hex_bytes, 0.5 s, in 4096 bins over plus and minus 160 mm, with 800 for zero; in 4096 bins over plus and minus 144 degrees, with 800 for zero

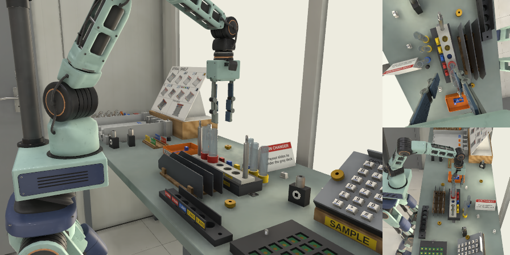R 103 177 998, 0 100 0, -87 0 -50, 44. Base. Camera 383, 0 21 98, 100 0 0

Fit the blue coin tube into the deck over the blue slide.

9604D494F800800800AE6800800800
